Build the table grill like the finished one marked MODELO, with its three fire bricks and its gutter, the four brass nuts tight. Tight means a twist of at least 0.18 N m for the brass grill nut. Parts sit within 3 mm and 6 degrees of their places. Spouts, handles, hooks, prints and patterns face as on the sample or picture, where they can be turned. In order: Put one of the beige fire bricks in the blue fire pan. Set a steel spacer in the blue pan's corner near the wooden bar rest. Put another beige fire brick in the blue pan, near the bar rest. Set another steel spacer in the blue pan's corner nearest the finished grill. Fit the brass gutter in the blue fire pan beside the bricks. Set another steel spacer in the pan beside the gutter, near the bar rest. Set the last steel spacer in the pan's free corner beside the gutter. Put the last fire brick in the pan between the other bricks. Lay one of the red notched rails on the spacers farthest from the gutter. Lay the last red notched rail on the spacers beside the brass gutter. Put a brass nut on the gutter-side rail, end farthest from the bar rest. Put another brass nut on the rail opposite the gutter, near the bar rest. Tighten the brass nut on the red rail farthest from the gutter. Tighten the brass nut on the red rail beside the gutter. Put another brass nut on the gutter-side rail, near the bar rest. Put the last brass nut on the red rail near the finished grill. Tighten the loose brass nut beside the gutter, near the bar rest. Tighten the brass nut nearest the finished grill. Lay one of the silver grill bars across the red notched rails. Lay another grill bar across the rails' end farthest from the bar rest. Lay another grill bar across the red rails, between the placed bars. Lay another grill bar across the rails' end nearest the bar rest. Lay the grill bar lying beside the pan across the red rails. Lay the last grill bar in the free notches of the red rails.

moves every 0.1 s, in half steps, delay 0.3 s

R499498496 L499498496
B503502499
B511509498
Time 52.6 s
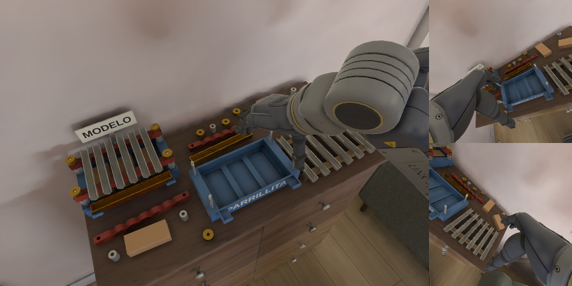C552 R595608363500600500442500581096t515488623i521606624m504606625r487607622l472604602e676601341 L525596323500600500558500419096t515512623i521394624m504394625r487393622l472396602e594593282

B522517496
L490504500 B532524494
R485502501 B540530493
B545535492
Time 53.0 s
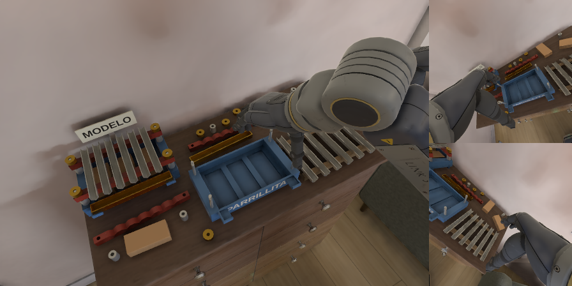C552 R593607364499600500442499582096t515488623i521606624m504606625r487607622l472604602e673600341 L523596324499600500558500419096t515512623i521394624m504394625r487393622l472396602e591593283

B547537492
B547536492
B544533492
B538529492
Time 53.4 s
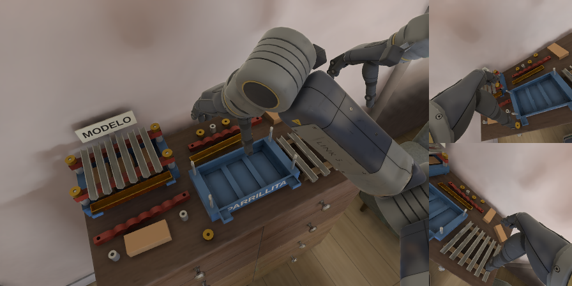C552 R572608372500600500444500583096t515488623i521606624m504606625r487607622l472604602e655600347 L501597333500600500556500417096t515512623i521394624m504394625r487393622l472396602e572593290

B530523494
B521516496
B511508498
hold
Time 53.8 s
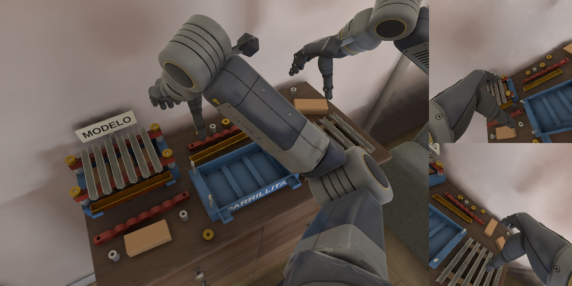C552 R555608379500600500446500584096t515488623i521606624m504606625r487607622l472604602e635601353 L483597342500600500554500416096t515512623i521394624m504394625r487393622l472396602e550593298

hold
hold
hold
hold
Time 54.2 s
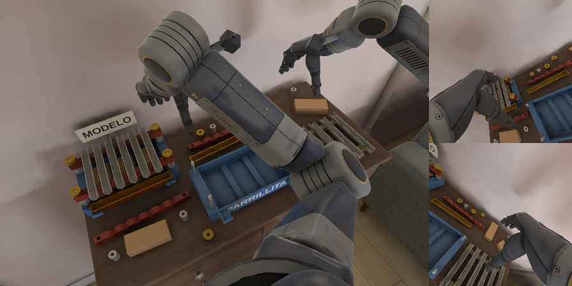C552 R549608381500600500447500584096t515488623i521606624m504606625r487607622l472604602e629601355 L477596345500600500554500416096t515512623i521394624m504394625r487393622l472396602e544593301

hold
hold
hold
hold
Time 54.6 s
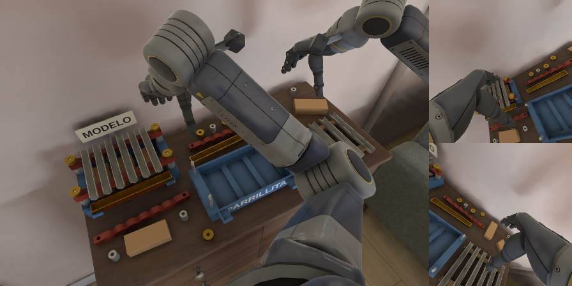C552 R550608382500600500447500585096t515488623i521606624m504606625r487607622l472604602e629601355 L478596345500600500554500416096t515512623i521394624m504394625r487393622l472396602e544593301

hold
R498504498 L498506498
R497518497e498518502 L497520497e498518502
R498534498e500536502 L497534497e498534502
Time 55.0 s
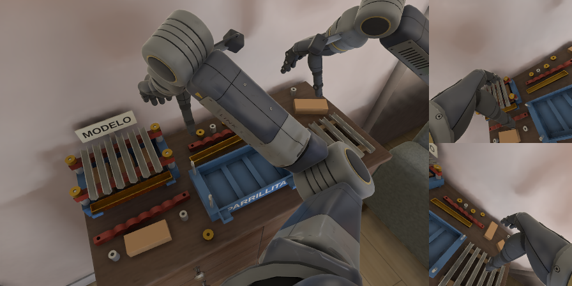C552 R550608382500600500447500585096t515488623i521606624m504606625r487607622l472604602e629601355 L478596345500600500554500416096t515512623i521394624m504394625r487393622l472396602e544593301

R498544498e500544500 L498544498e498544500
R500548498e501546496 L500548498e501546496
R501544496e500544498 L501546496e500544498
R501536496e498540502 L499536494e498540502
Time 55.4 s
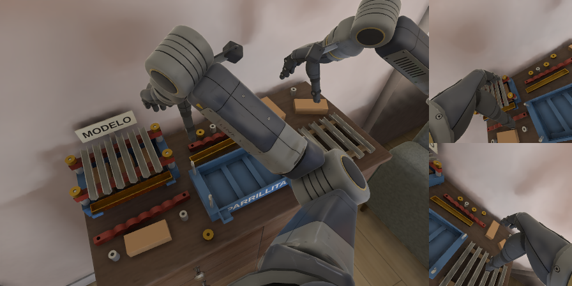C552 R550612381500600500447500584096t515488623i521606624m504606625r487607622l472604602e629605354 L477601345500600500554500416096t515512623i521394624m504394625r487393622l472396602e544598301

R499522496e496530509 L499524496e496528507
hold
R498500498
hold
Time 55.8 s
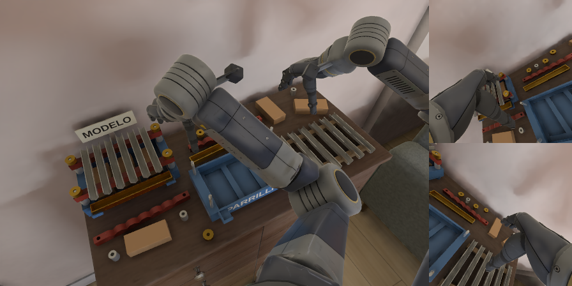C552 R550623382500600500447500585096t515488623i521606624m504606625r487607622l472604602e629615354 L477612345500600500554500416096t515512623i521394624m504394625r487393622l472396602e544607300

hold
hold
hold
Lr500504501
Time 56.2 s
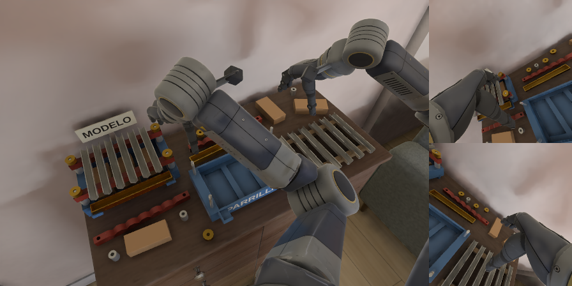C552 R550624382500600500447500585096t515488623i521606624m504606625r487607622l472604602e629616355 L477612345500600500554500416096t515512623i521394624m504394625r487393622l472396602e544609301

Li501500500m501500500r500524499l501512505
Li502500500m502500500r501558481l504543504
Lr502561455l507563481
Li502500500r503540449l506551455
Ll503524457
Ll500502476
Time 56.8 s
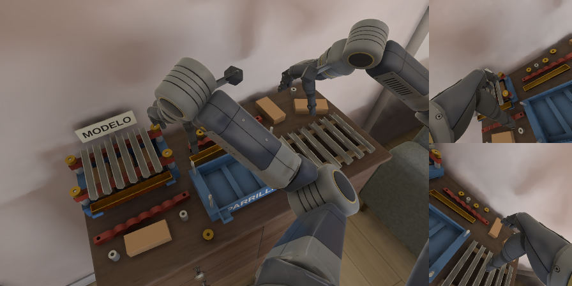C552 R550624382500600500447500585096t515488623i521606624m504606625r487607622l472604602e629616355 L477612345500600500554500416096t515512623i522395624m505394625r487420620l473411608e544609301

Ll500500494
Lr500500496l501500496
Rr500497501
Ri501500500m501500500r500476499l501488505 Lr500500498
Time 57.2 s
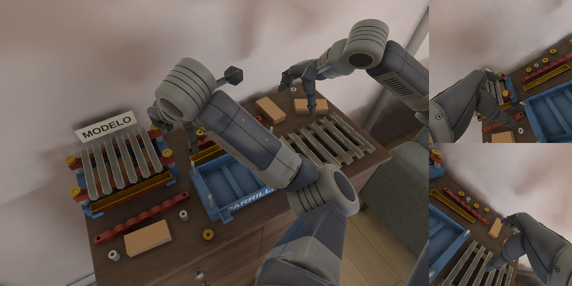C552 R550624382500600500447500585096t515488623i521606624m504606625r487607622l472604602e629616355 L477612345500600500554500416096t515512623i524395624m506394625r490460570l478461564e544609301

Ri502500500m502500500r501442481l505457504 Lr500500499
Rr502439455l507437481
Ri502500500r503460449l506449455
Rl502476457
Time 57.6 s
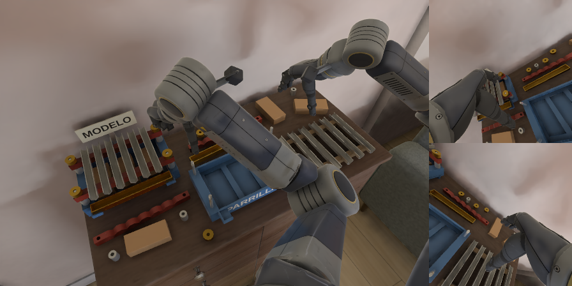C552 R550624382500600500447500585096t515488623i521606624m504606625r487600623l472602603e629616355 L477612345500600500554500416096t515512623i524395624m506394625r490460566l479461560e544609301

Rr501499487l500498476
Rl501500494
Rr500500496l501500496
L498496498502500500500
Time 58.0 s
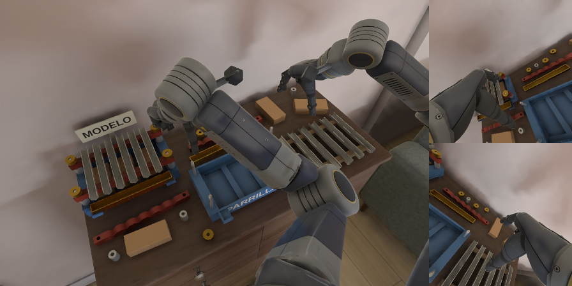C552 R550624382500600500447500585096t515488623i524605624m506606625r490540572l479538569e629616355 L477612345500600500554500416096t515512623i524395624m506394625r490460566l479461560e544609301

Rr500500498 L496490499504498501500
Rr500500499 L491482502508498502500e487504505
L489474506509498504500e478508506
L486466507513496505500e476506507
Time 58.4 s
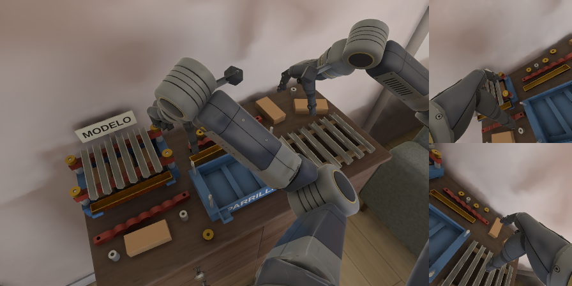C552 R550624382500600500447500585096t515488623i524605624m506606625r490540568l479538561e629616355 L477612345500600500554500416096t515512623i524395624m506394625r490460566l479461560e544609301

L484458509517496506500e474504509
L481452510519496506500e469506510
L483444513521496507500e463506510
L485438513523498509500e459508510
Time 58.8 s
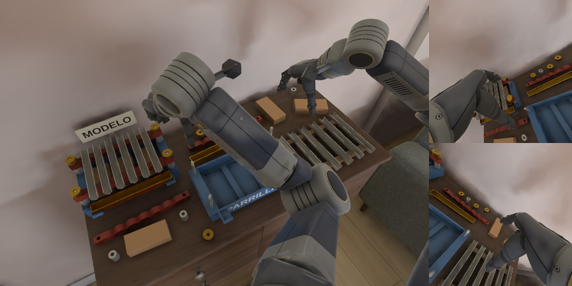C552 R550624382500600500447500585096t515488623i524605624m506606625r490540566l479539560e629616355 L475606348497600507555508417096t515512623i524395624m506394625r490460566l479461560e540610302

L489434512525498509500e453510508
L492430510527500510500e449512507
L496428509526502512500e445510507
L504430509526504512500e442514502
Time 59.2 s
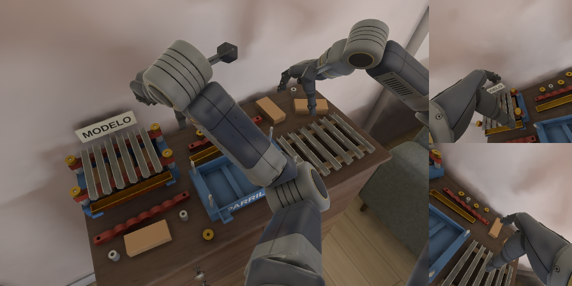C552 R550624382500600500447500585096t515488623i524605624m506606625r490540566l479539560e629616355 L471594352491597523556524421096t515512623i524395624m506394625r490460566l479461560e533611305

L512434509524506513500e437512499
L519438508522510513500e433510498
L527448510518512512500e432510493
L535460510516514512500e429514487
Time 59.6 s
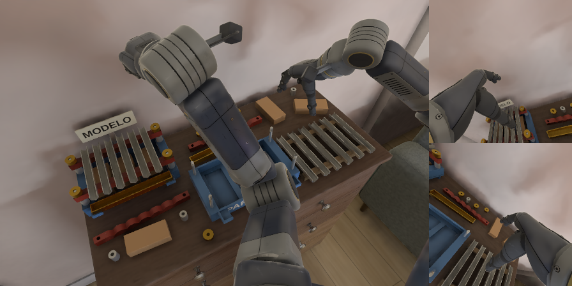C552 R550624382500600500447500585096t515488623i524605624m506606625r490540566l479539560e629616355 L470578356484590541553543427096t515512623i524395624m506394625r490460566l479461560e521613306

L541474507512516513500e428512482
L546490506506518511500e425510480
L532502503501518513500e418508472
L497506495499510514500e412504464
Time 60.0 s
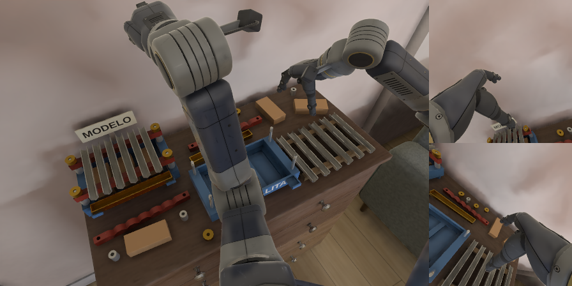C552 R550624382500600500447500585096t515488623i524605624m506606625r490540566l479539560e629616355 L476566359479581555542558430096t515512623i524395624m506394625r490460566l479461560e505616305

L466508487497504516500e409500458
L453512480495502515500e411498450
L452518477493502515500e416498443
L452528475489502514500e422498436
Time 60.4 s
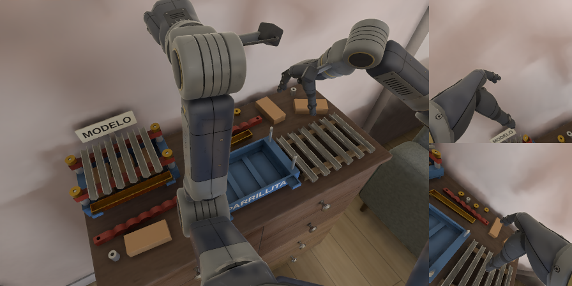C552 R550624382500600500447500585096t515488623i524605624m506606625r490540566l479539560e629616355 L482566360477578558527563427096t515512623i524395624m506394625r490460566l479461560e487617299

L453538473487500512500e427498429
L453544469484500507500e433500422
L454552466483500504500e442496418
L455558462481498502500e451496416
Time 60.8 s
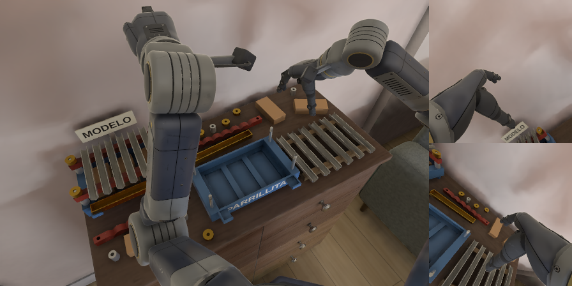C552 R550624382500600500447500585096t515488623i524605624m506606625r490540566l479539560e629616355 L471571356468578554519561423096t515512623i524395624m506394625r490460566l479461560e468617287

L456562458480498498500e459496415
L459564452478498495500e466496413
L464566449479498493500e472494412
L468566448480496489500e478494413
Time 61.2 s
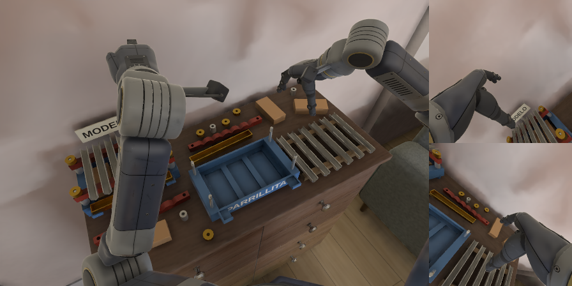C552 R550624382500600500447500585096t515488623i524605624m506606625r490540566l479539560e629616355 L461582349464583543517551416096t515512623i524395624m506394625r490460566l479461560e455616269

L471566445480496488500e487496417
L475564444483496486500e495496421
L482562443483494484500e500496426
L486556444483494484500e503494431
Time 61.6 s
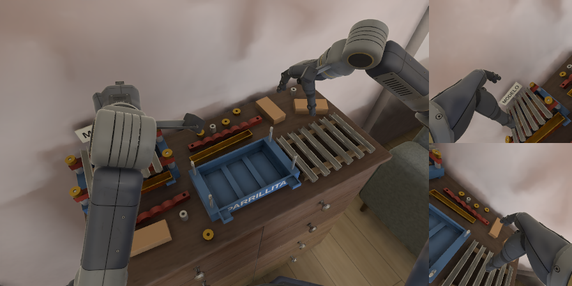C552 R549624381500600500447500585096t515488623i524605624m506606625r490540566l479539560e629616355 L453596339467589530520538410096t515512623i524395624m506394625r490460566l479461560e448615250

L490552445485494484500e508494436
L495550448487494485500e511496441
L498544451489494483500e511496447
L502538455491494484500e512496454
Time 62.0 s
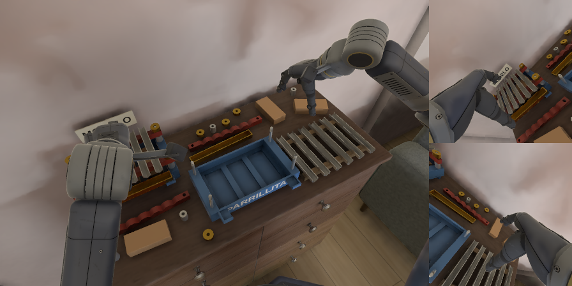C552 R549624381500600500447500585096t515488623i524605624m506606625r490540566l479539560e629616355 L448612325478596515528521406096t515512623i524395624m506394625r490460566l479461560e448614232

L503534460493494486500e513496460
L504528464492496488500e512496466
L505522468494496489500e510496472
L506518475496496491500e509496477
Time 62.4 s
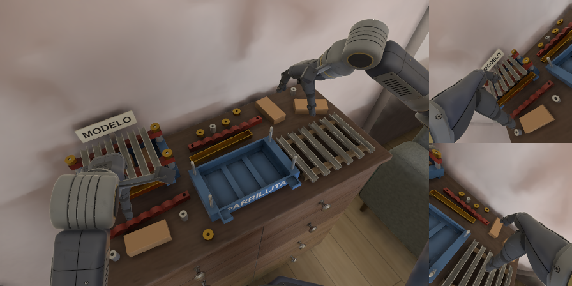C552 R549624381500600500447500585096t515488623i524605624m506606625r490540566l479539560e629616355 L447623314489599506534509406096t515512623i524395624m506394625r490460566l479461560e451614220

L504514480497496493500e507498485
L503508486497498495500e504498491
L502504492e501498496
hold
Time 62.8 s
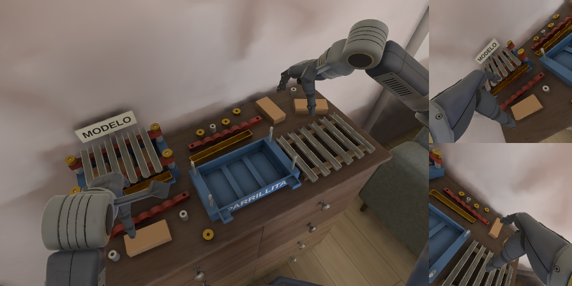C552 R549624381500600500447500585096t515488623i524605624m506606625r490540566l479539560e629616355 L448628308497600502537503407096t515512623i524395624m506394625r490460566l479461560e454613213

L502500498
hold
hold
hold
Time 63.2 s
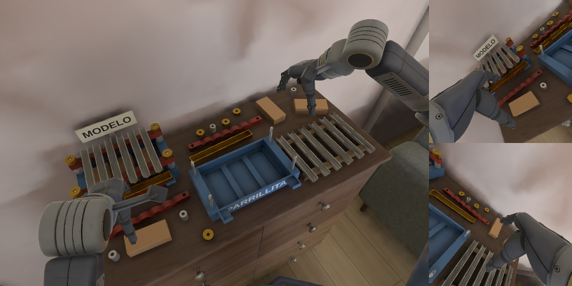C552 R549624381500600500447500585096t515488623i524605624m506606625r490540566l479539560e629616355 L448630305500600500539500408096t515512623i524395624m506394625r490460566l479461560e454613211

hold
L502498498
L503498497
hold
L502498498
hold
R498500500t500504501i500493501m500496500 L502500498t500496501i500507501m500504500
R485508503500492500500t500512501i500485501m500488500 L500506498t500488501i500515501m500512500
R468518507500486500500t500511501i500486501 L500514498t500489501i500514501m500512500
R455524511500482500500t500513500i500489500m500488500 L502518498t500487500i500511500m500512500
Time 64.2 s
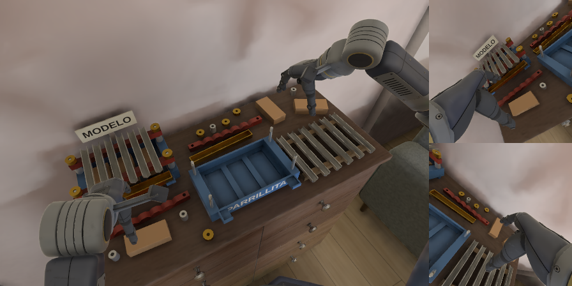C552 R549624381500600500447500585096t515488623i524605624m506606625r490540566l479539560e629616355 L449630305500600500538500408096t515512623i524395624m506394625r490460566l479461560e454613211

R448528513500478500500t500512500i500489500m500488500 L502522498t500488500i500510500m500512500
R446530513500476500500t500513500i500489500m500488500 L500526498t500489500i500504500m500511500
R446530513502476500500t500514500i500489500m501488500 L500528498i500504500m500505500
R446530513502478502500t500512500i500488500m501488500 L502528498500500498500t500499500i500501500
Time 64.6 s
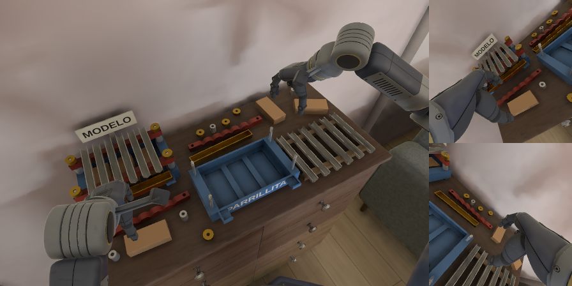C552 R544626383500600500441500580080t515499624i524591626m506595625r490540566l479539560e625617356 L449632305500600500538500408079t515501624i524409626m506405625r490460566l479461560e456615210

R446530513500478502500t500510500i500488500m500488500e473496511 L502528498t500493500i500505500m500503500r500499499l500500499
R446528513500478500500t500509500i500494500m500488500 L502528498t500499500i500501500m500502500r500499500
R446528515502478500500t500508500i500494500m500495500 L502528498t500493500i500503500m500504500r500500499
R446530515502478502500t500503500m500495500 L502528498t500502500i500499500m501500500r500500501e513510495
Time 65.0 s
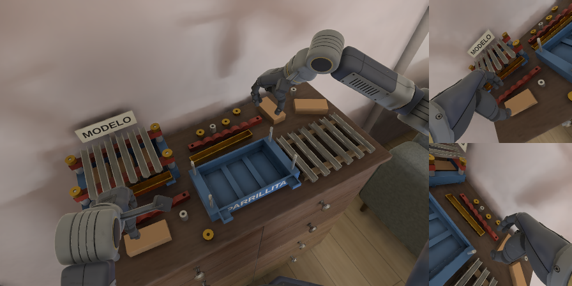C552 R530634387500600500426500567047t515516624i524576626m507579625r490540566l479539560e619618358 L449639305500600500539500408059t515490624i524416626m506415625r490460566l479461560e460619209

R446530513500478502500t500503500 L502528498e511510494
R446528513500476502500t500502499i500497499m500497499l500500499 L502528498m500499500e513512497
R446528515502476500500t500509498i499495498m500495498r500501498l500500498 L500526498e515512497
R448528515502478500500t500501500i500501500m500499500r500501500l500501500 L502524498e513510497
